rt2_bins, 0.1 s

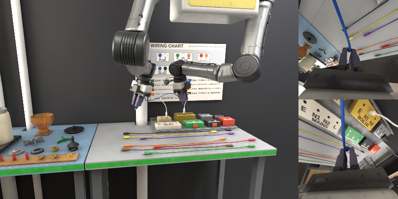R 211 27 179, 10 -25 -96, 69 -68 25, 11. L 147 291 176, 9 28 -96, -74 -63 -25, 11. Base. Camera -770 379 368, 97 -16 -19, -16 -99 0

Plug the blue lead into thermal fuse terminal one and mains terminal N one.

0 141 136 132 138 122 121 255 134 127 131 119 122 134 255 128 128 128
